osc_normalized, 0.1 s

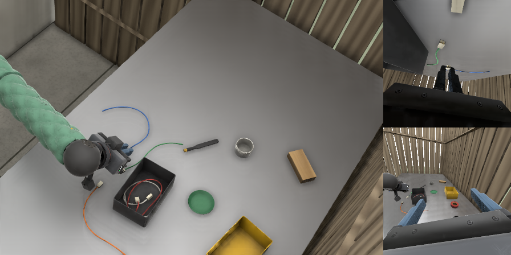R 863 20 244, 28 96 -7, 91 -24 33, 110. L 639 452 46, 7 75 -65, -100 9 0, 9. Camera 1108 -235 1405, -23 52 -82, 79 59 16

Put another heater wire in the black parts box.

[0.000, 0.002, 0.000, 0.000, 0.000, 0.000, -1.00, 0.010, 0.003, 0.169, 0.003, -0.004, -0.095, 1.00]
